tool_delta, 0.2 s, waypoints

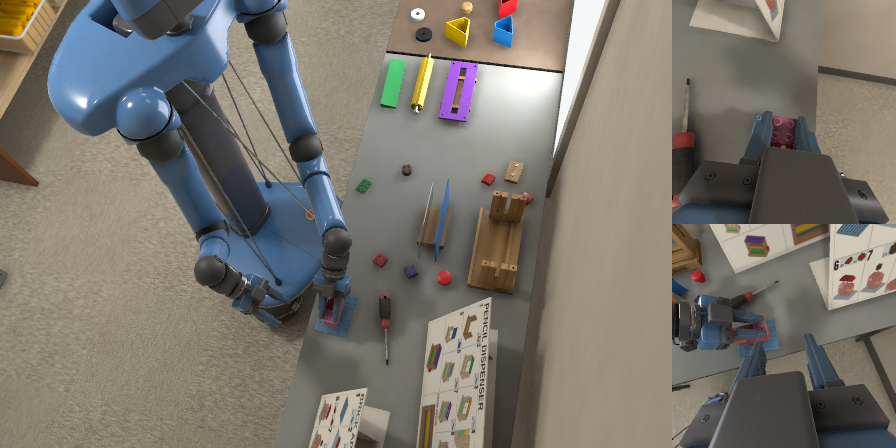R -344 1554 532, 64 73 -25, -36 0 -93, 50. L -234 1691 562, -19 73 -65, -96 0 29, 30. Base. Camera 1779, -11 89 44, 99 13 0

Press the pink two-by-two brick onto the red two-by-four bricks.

R500500501 L499501499500500500512 B500500500
